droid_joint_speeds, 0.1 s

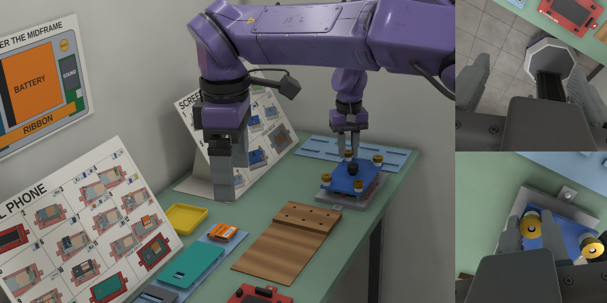R joints 131 17 -31 109 40 -28 17, 378 -485 69, 0 0 -100, -96 -28 0, 25. L joints 152 36 33 89 -13 -101 57, 518 276 395, 0 0 -100, 0 -100 0, 94. Torso joints 797. Base. Camera 328 1031 803, 22 -88 -43, -97 -21 -7

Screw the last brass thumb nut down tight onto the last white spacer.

[-0.16, -0.23, -0.13, 0.00, 0.63, -0.21, 1.60, 1.00, 0.00, 0.00, 0.00, 0.00, 0.00, 0.00, 0.00, 0.00, 0.000, 0.000, 0.000, 0.00]
